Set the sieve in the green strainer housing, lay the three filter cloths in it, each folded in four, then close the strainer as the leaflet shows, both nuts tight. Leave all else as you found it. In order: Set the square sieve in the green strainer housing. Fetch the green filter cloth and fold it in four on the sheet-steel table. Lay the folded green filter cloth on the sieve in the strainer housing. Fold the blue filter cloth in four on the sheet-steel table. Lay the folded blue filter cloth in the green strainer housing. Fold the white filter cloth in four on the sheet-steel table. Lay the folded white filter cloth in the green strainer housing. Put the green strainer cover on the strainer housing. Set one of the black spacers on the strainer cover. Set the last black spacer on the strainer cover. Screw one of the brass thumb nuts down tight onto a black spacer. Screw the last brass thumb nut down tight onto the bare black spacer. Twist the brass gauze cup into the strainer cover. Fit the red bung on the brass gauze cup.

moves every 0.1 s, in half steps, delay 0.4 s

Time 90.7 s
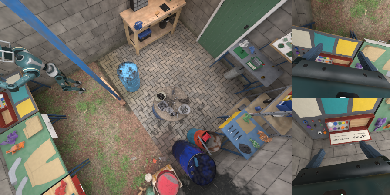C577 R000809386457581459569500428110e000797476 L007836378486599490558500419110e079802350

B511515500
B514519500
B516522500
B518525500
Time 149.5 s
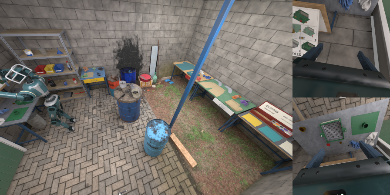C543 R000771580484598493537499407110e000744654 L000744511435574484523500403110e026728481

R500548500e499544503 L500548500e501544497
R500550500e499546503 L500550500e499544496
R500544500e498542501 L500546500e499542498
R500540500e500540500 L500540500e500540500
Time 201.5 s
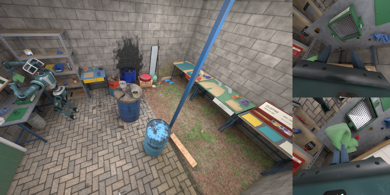C543 R000773646500600500491500400002e000742709 L000801579450582529459508409060e053783519

R497498499500480500500 L476498536515520522500
R498498501500480500500 L477500539520518522500
R500498500500480500500 L480502542523516519500
R500498500500480500500 L481502544526516517500
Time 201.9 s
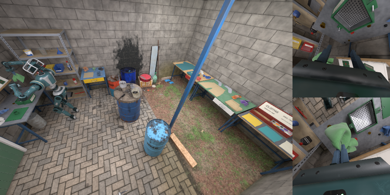C543 R000772646500600500507500400002e000741709 L000800586443570543443503418060e054785519

R498498501500480500500 L480502542526516517500
R497498499500480500500 L482502542526516517500
R499496498500478500500 L483500543526516517500
R500498500500478500500 L482500540526516517500
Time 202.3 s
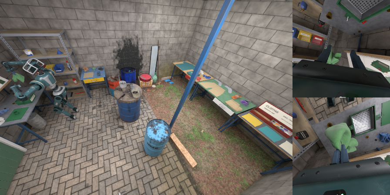C543 R000772645500600500524500403002e000741708 L000800595440550562430504429060e053785519

R498498501500480500500 L483502537524516516500
R498498501500486500500 L486500529519510514500
R499498498500490500500 L490498519513506510500
R500498500500492500500 L493500516510506509500
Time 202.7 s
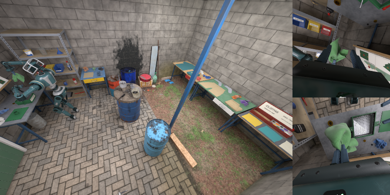C543 R000771645500600500540500408002e000742708 L000801605443528577421508439060e048786518

R500500500500492500500 L494500517509508507500
R498500501500492500500 L494500517509508507500e483552505
R498498501500488500500 L491500521515508511500e478574511
R500498500500484500500 L487502527520512513500e469592519
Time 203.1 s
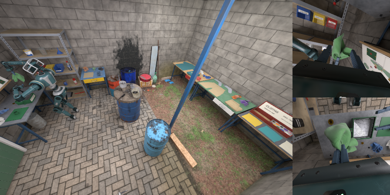C543 R000770645500600500549500413002e000743707 L000801610447513584416507446060e040788518

R499498498500482500500 L482500531524514516500e464600528
R497498499500482500500 L484500535526514517500e462602539
R500498500500482500500 L486502534526512516500e467598548
R500498500500482500500 L486502529523512514500e472590552
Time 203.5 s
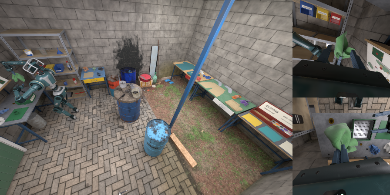C543 R000770645500600500556499417002e000743707 L000801615452501588412506452060e036799519

R498498501500484500500 L488502524518510512500e476572548
R497498499500490500500 L492502518512508508500e483552539
R500498500500494500500 L496500510507504506500
hold
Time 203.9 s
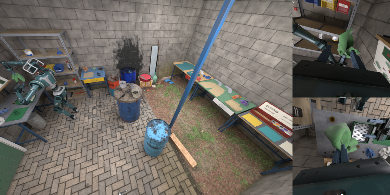C543 R000770645500600500566500425002e000743707 L000802622461481590408503461060e027821527

hold
hold
hold
hold
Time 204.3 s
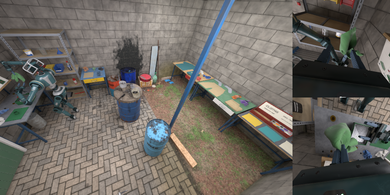C543 R000769645500600500572499431002e000743706 L000802626469469590406500467060e023833536

hold
hold
hold
hold
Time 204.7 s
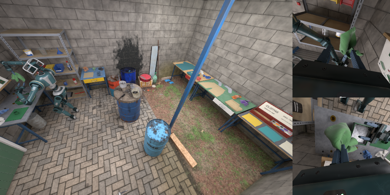C543 R000769645501600500572499431002e000743706 L000802626469469590406500467060e023833536

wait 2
L498500501
R501498497500506500500 L497500503503498501500
R503494497500512500500 L494498507507496501500e499524520
R503488497500520500500 L490498508510494504500e499536530
R505486496500524500500 L487498510510492504500e500540537
R505486496500526500500 L487496512510492504500e500538539
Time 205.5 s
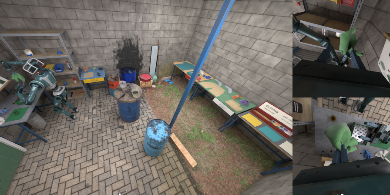C543 R000769645501600500572499431002e000743706 L000802626469469590406500467060e023833536

R505486496500526500500 L487496512511492506500e499538541
R505486496500526500500e512484493 L487496512511492506500e501538545
R505486496500526500500e519478493 L487496510513492506500
R505484496500526500500e519476493 L489496509513492506500
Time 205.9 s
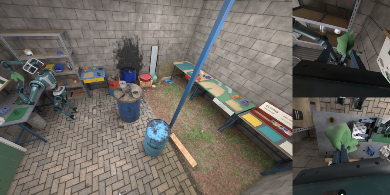C543 R000767644500600500560500420002e000742705 L000801628465462586407500462060e023840542

R505484496500526500500e514482492 L489496511510492504500e502532549
R504486494500526500500 L487498512510492504500
R505486496500526500500 L487498510513492506500
R505486496500526500500 L487498512513492506500e503528557
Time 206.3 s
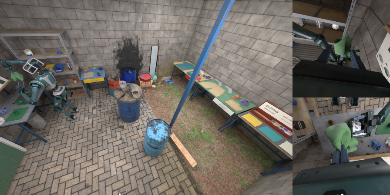C543 R000764644500600500542500409002e000738703 L000801631463452580410499457060e023848552

R505486496500526500500 L487496512511490506500e502526559
R505486496500524500500 L489498509510492504500e503522557
R505488496500520500500 L490498508510494504500e503516551
R503492497500516500500 L494498507508494503500e504512542
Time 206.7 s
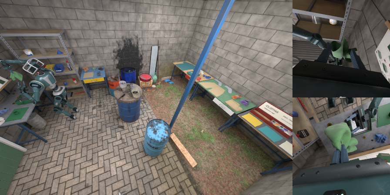C543 R000760642500600500523500403002e000735701 L000800633460444573413499451060e023854563

R501494497500512500500 L495498504e503510533
Le500504517
hold
L500500500
